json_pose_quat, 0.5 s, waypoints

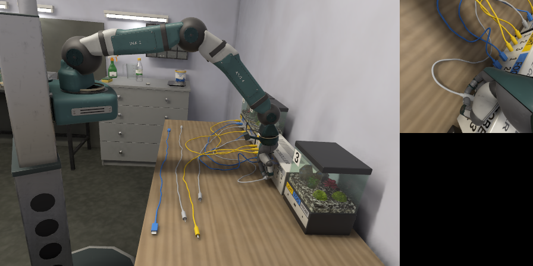R 577 -366 25, -18 -60 -78, 49 64 -60, 0, tips 13 35 106, 19 55 107, 6 45 61. Base. Camera -91 -897 491, 53 77 -35, 84 -54 8
{"arm": {"position": [0.577, -0.366, 0.025], "rotation": [0.001, -0.271, -0.904, 0.330], "gripper": 0.000, "thumb": [0.013, 0.035, 0.106], "index": [0.019, 0.055, 0.107], "middle": [0.006, 0.045, 0.061]}, "base": [0.000, 0.000, 0.000]}

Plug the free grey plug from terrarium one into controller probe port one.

{"arm": {"position": [0.575, -0.365, 0.025], "rotation": [0.001, -0.271, -0.905, 0.330], "thumb": [0.016, 0.043, 0.103], "index": [0.022, 0.044, 0.099], "middle": [0.006, 0.045, 0.062]}}
